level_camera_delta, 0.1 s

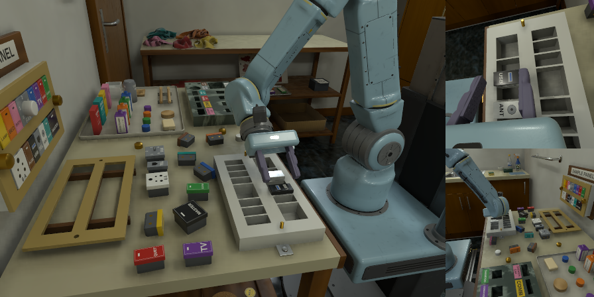R 95 325 484, 19 55 -81, -97 1 -23, 51. Camera 388, 1 48 87, 100 -2 0

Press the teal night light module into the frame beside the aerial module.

R490498512510478504500
